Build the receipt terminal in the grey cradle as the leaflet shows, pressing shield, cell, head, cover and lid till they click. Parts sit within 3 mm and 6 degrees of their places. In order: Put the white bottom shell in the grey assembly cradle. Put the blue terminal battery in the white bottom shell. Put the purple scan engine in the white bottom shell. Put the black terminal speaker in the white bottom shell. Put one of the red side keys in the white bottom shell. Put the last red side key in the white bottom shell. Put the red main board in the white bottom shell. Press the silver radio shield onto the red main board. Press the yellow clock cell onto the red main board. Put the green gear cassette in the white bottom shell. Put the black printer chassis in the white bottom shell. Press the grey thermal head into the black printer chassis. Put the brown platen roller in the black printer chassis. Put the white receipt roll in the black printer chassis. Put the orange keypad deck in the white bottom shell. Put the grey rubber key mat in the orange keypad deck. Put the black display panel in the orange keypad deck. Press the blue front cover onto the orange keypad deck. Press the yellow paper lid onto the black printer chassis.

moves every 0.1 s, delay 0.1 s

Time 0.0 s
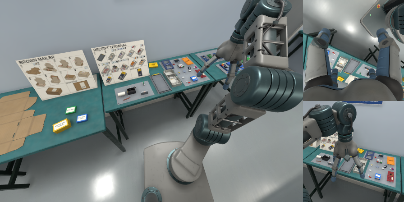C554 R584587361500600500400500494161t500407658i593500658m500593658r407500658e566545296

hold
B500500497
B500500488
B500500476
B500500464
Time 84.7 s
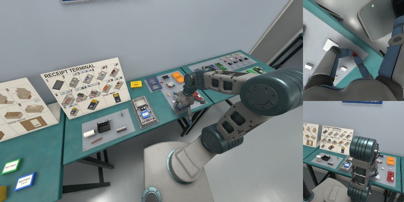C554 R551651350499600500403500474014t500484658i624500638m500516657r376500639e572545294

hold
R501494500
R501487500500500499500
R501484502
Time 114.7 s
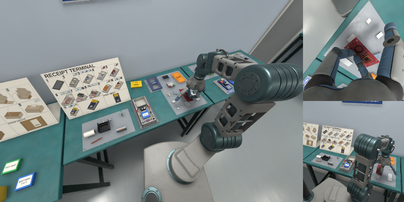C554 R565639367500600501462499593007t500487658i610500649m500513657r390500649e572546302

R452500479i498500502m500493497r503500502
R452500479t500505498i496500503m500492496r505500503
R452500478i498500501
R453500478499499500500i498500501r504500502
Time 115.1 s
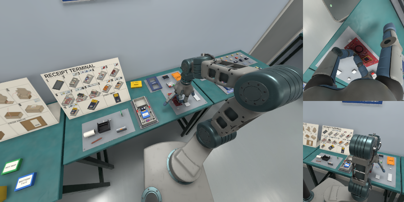C554 R544639358500600501462499593007t500487657i608500651m500513657r393500651e569545296

R453500478i498500501r504500502
R452500479i497500502
R452500479
R453500478
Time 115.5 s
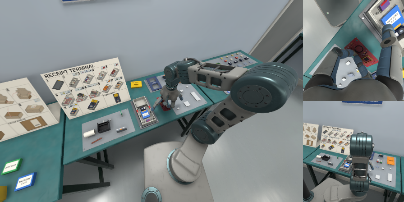C554 R524639349501600501462500592007t500487658i605500652m500513657r397500653e566545297

R453500478
R453500479
R457503481
R464506484
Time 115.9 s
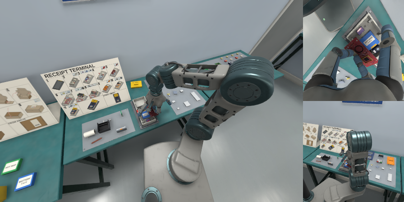C554 R504639339501600500462500592007t500487658i604500653m500513657r397500653e560545302

R478510490
R491512496
R499509499
Rt500504498i501500499m500493497
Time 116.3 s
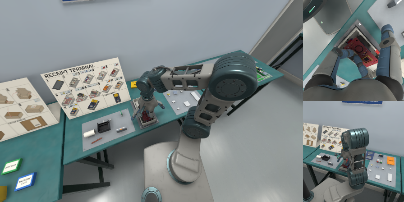C554 R496643336501600500462500592007t500487658i604500653m500513657r397500653e552545306

Rt500503499i502500498m500495498r497500499
Ri504500497r495500497
Ri504500497r494500497
Ri504500498r495500497
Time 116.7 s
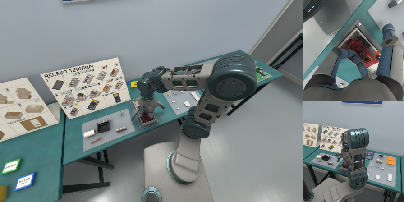C554 R496644336500600500461500592007t500487658i607500651m500513658r394500651e552545306

hold
hold
R500501500500499499500i501500499r499500499
R499501499501499496500
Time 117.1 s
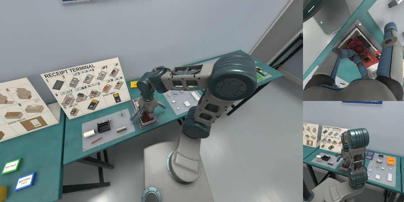C554 R496644336501600500461500592007t500488658i610500649m500513658r390500649e552545306

R498501499503500493500
R496501498505500490500
R497502497504499489500
R498503498503499491500
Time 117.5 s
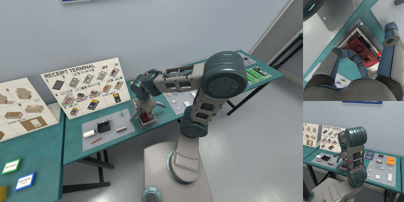C554 R495644335512599505461500592007t500488658i611500648m500513658r389500648e547545308

R499504499502500495500
R500505500501500498500
R500504500
R500499500
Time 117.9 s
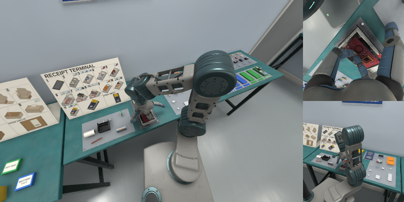C554 R495646335519598507460501592007t500487658i611500648m500513658r389500648e541546309

hold
hold
hold
hold
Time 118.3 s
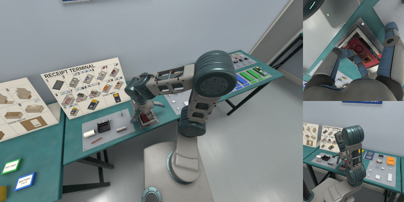C554 R495645335519598507460501592007t500488658i611500648m500513658r389500648e541546309

hold
R500498499
R500496499
R500496500
hold
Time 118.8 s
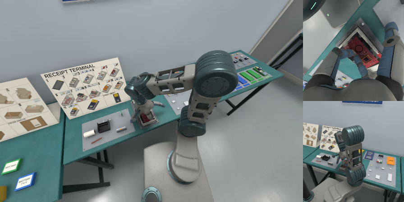C554 R495644335518598507460501592007t500488658i611500648m500513658r389500648e542546309

Rt500502499m500495498
Rr499500500
Rt500503501i513500490m500499502r487500490
Rm500499502
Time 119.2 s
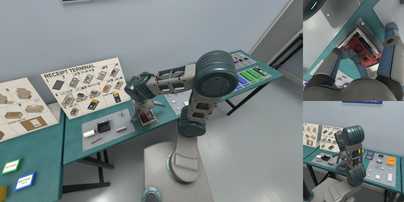C554 R495644335518598507460501592000t500490657i611500648m500508656r388500648e542546309

Rt500504500m500498501
Rt500503498m500496498
R501499500500501502500t500502498i501500499m500497498
R502498500499502505500t500500499m500499499
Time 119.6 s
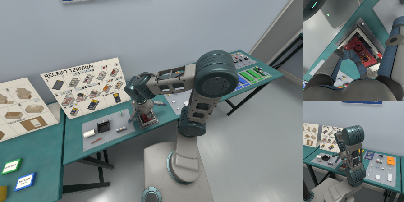C554 R495644335518598507460501592000t500492658i623500639m500508658r377500639e542546309

R503497501498503508500t500494500i501500499m500506500r499500499
R504497501497503510500t500498500m500503500
R504497501497503510500t500493500m500507500
R503497501498503508500t500495500
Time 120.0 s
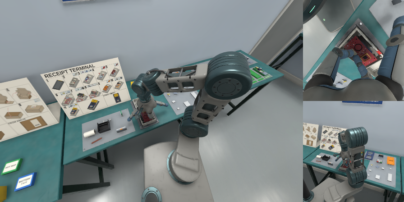C554 R496643335508600504463499593004t500488657i624500638m500511657r376500638e549545307

hold
Rm500502500
R500500500499500501500
hold
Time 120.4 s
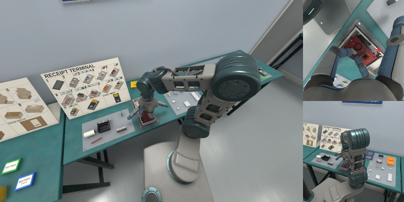C554 R496642335501600502466499594014t500483657i624500638m500516657r376500638e554545306

R500500500500500500500
hold
hold
hold
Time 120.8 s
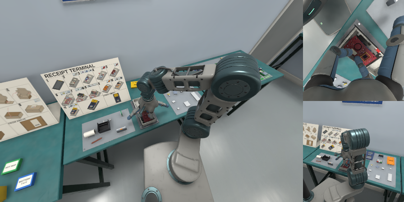C554 R496642335501600502466499594014t500483657i624500638m500516657r376500638e554545305

hold
R500504500
R501507500
R500508500
R500506500
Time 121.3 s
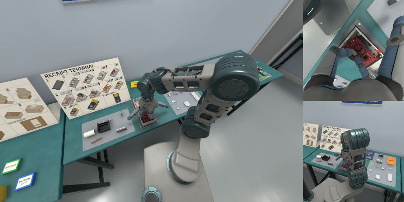C554 R496644335501600502466499594014t500483657i624500638m500516657r376500638e553545306

R500504500
hold
hold
Rt500504501m500495500
hold
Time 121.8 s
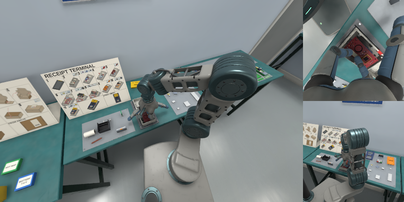C554 R496646335501600502466499594014t500484657i624500638m500516657r376500638e552545306

Rt500505500m500494500
Rt500507499m500494499
Rt500506499m500499499
Rt500503498i499500501m500495497
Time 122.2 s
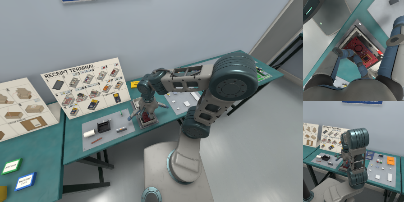C554 R496645335501600502466499594006t500488658i624500638m500513658r376500638e552545306

Rt500506496i495500505m500490495r503500503
Ri493500506r507500506
Rt500506497i493500506r507500506
Ri493500505r507500505
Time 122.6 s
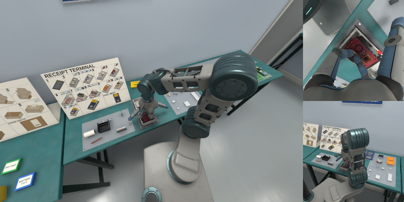C554 R496645335501600502466499594007t500488658i620500642m500513658r379500641e552545306

Ri493500505r507500505
Ri493500505r507500505
Ri493500505r507500505
R500502501i493500504r507500505
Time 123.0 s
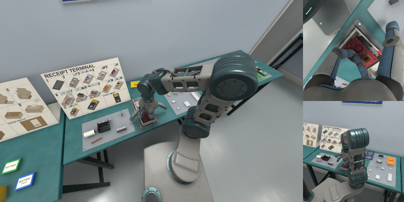C554 R496645335501600502466499594007t500488658i612500648m500513658r387500647e552545306

R500499501500499500500
R499495501499498500500
R499495501499497501500i497500502r501500500
R499498501499496501500
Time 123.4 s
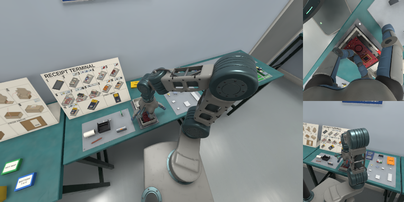C554 R496644335501600501465499594007t500488658i605500652m500513658r394500652e553545306

hold
Rr503500501
hold
hold
hold
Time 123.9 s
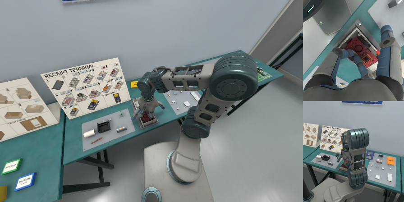C554 R496644336500600500461500592007t500488658i603500654m500513658r397500653e553545306

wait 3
R500502500
R500504500
R500505500
R500505500
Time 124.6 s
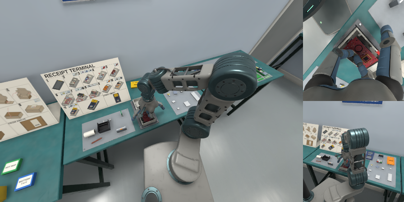C554 R496645336500600500461500592007t500488658i603500654m500513658r398500653e552545306

R500505500
R500504500
hold
R500500500
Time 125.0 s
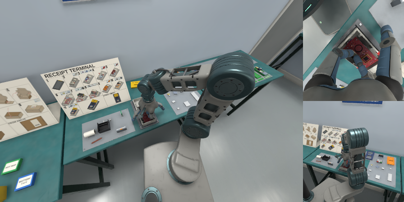C554 R496646336500600500461500592007t500488658i603500654m500513658r398500653e551545307

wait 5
Rt500505497i501500499m500491495r499500500
Rt500502498i508500495m500495497r492500496
Rt500498499i517500488m500501498r487500491
Rt500496500i519500486m500504500r486500490
Rt500495500i513500490m500505500r487500490
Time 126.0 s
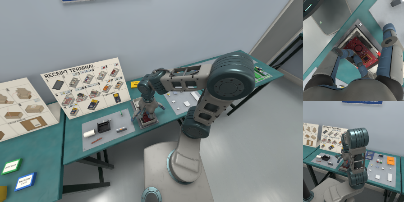C554 R496646336500600500461500592007t500487657i610500649m500513657r391500649e551545307

Rt500497500i507500494r493500495
Rt500499500m500501500r495500496
Rr496500497
hold
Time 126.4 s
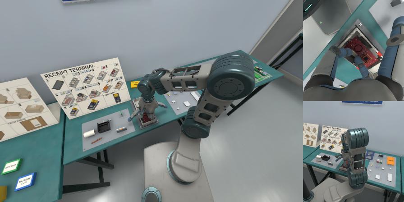C554 R496646336500600500461500592016t500483657i624500638m500517657r378500639e551545307

hold
R501491501500499500500
R503483504500497500500
R514484515500491500500
R525490527499484499500m500501500
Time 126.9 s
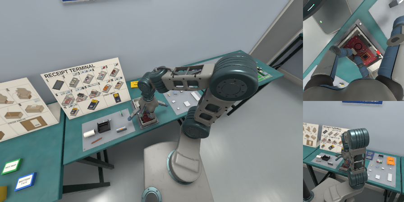C554 R496644336500600500460500592015t500483657i624500638m500517657r376500638e553545306

R532495535499480499500
R534499539499478500500
R536500540499477500500
R536500540499477500500t500499500
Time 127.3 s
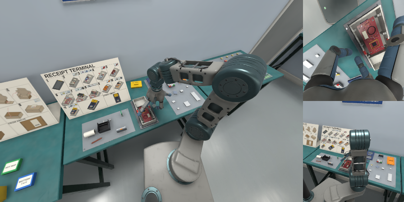C554 R509640350500600499436501577016t500483657i624500638m500518657r376500638e556545306

R535500539500477500500
R535500540500476500500
R536500540500476500500
R535501540499477500500
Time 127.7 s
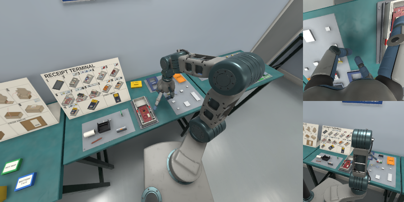C554 R524640367500600497413501550017t500482657i624500638m500518657r376500638e557546312

R535501540499477500500
R535501539500477501500m500501500
R532503536500479501500
R527506531500482500500
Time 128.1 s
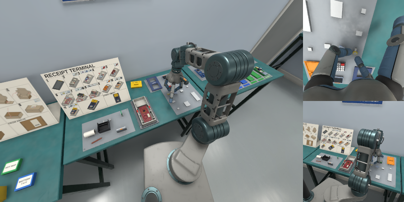C554 R539640384500600495402501518017t500482657i624500638m500518657r376500638e558550322

R516511520500489500500
R506513508501496500500
R500509502
hold
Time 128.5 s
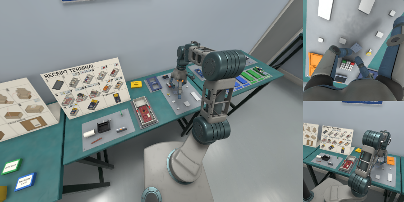C554 R547644393500600494400500500018t500482657i624500638m500519658r376500638e560554330

hold
hold
hold
R500500500500499500500
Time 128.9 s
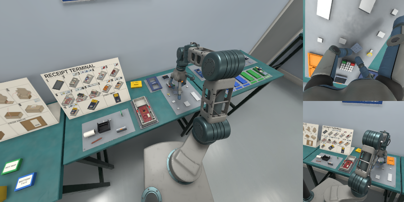C554 R547645393500600495400500500018t500482657i624500638m500519658r376500638e560554330

hold
hold
R499504496
R499508493
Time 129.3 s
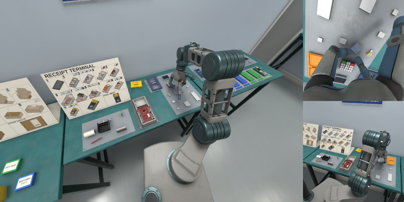C554 R547645393500600495400500499018t500482657i624500638m500519658r376500638e560554330

R499511492
R500512494
R500511496
R500509498
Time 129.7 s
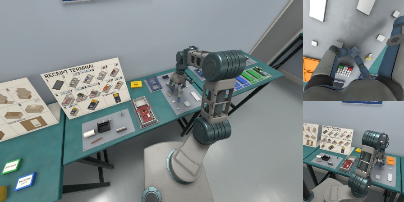C554 R547650390500600495400500499018t500482657i624500638m500519658r376500638e560554330

hold
hold
Rt500505500m500495500
hold
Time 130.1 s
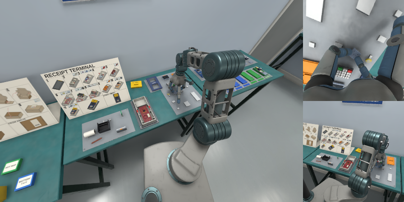C554 R547652390500600495400500499018t500482657i624500638m500518657r376500638e560554330

Rt500505500m500495500
Rt500505500m500494500
Rt500502499m500498499
Rt500503498i497500503m500496497r502500502
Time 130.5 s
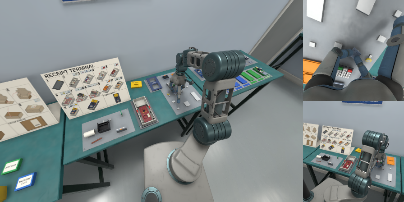C554 R547651390500600495400500499011t500486658i624500638m500515658r376500638e560554330

Ri496500504r503500503
Ri495500504r504500503
Ri495500504r503500503
Rr503500503
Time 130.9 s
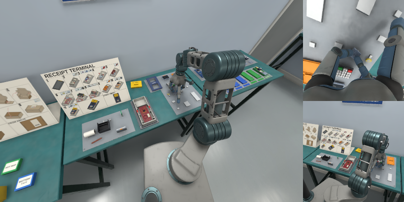C554 R547651390500600495400500499011t500486658i620500641m500516658r379500641e560554330

Ri497500503r504500504
R500500500r502500501
R500492500
R499482499i501500499r499500499
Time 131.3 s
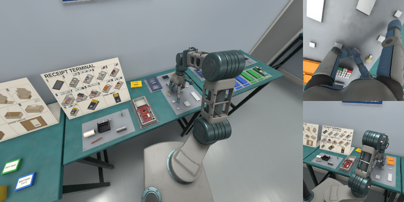C554 R547651390500600495400500499011t500486658i616500645m500516658r382500644e560554330

R493474495501504500500i503500497
R486473489501508499500
R477480482501513498500
R470490478501516497500
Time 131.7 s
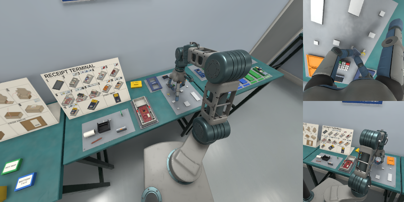C554 R543641387501600496400501508011t500486658i618500643m500516658r382500643e559551325

R467497475501518497500
R466499475502519498500
R467500475502519498500
R468500475502518498500
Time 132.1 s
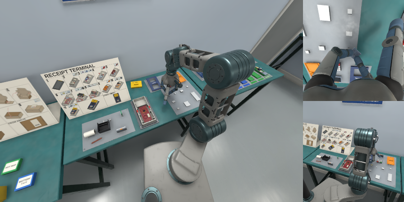C554 R529639376504600499406504534011t500486658i619500643m500516658r382500643e555548317

R467500475502518498500
R467500475502519498500
R467500475502519498500
R467500475502519498500
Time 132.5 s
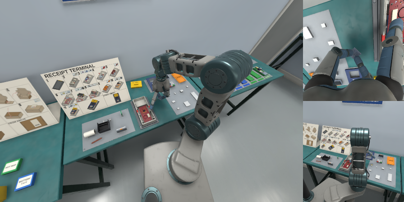C554 R515639365507600501420505559011t500486658i619500643m500516658r382500643e551546312

R467500475503518499500
R467500475503518499500
R468500475503519499500e488501502
R468501475503519499500
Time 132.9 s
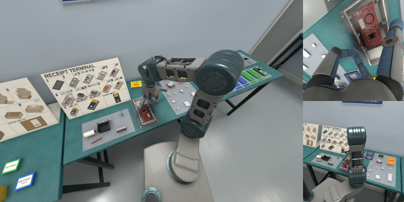C554 R500639354510599503439504579011t500486658i619500643m500516658r382500643e546546311

R471503476503517499500
R473506480503515499500
R483510488502510500500
R493512494
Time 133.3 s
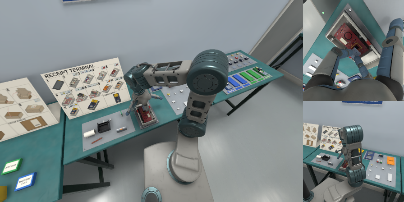C554 R489641345513599506460500591011t500486658i619500643m500516658r382500643e539546312

R498509498
R499504500
R500501500500500500500
hold
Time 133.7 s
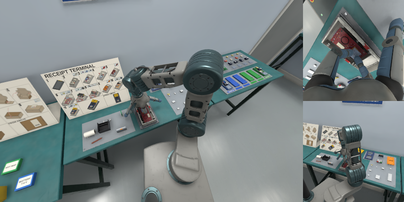C554 R487644344513599506461500592011t500486658i619500643m500516658r382500643e536547312

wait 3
R500501501
R500503500
R500505500
R500505500
